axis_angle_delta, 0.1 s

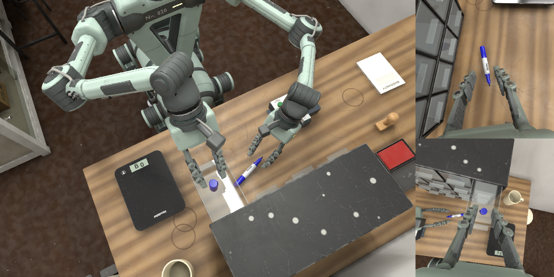R 701 -119 325, 50 0 -87, 0 -100 1, 34. L 664 57 89, 17 -47 -87, -94 -33 0, 44. Camera 845 -171 927, -34 13 -93, 45 89 -4

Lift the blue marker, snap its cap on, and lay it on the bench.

right position: 0.4 0.0 -0.2; rotation: 0.92 0.35 -0.16 0.1
left position: 0.1 -0.2 -0.4
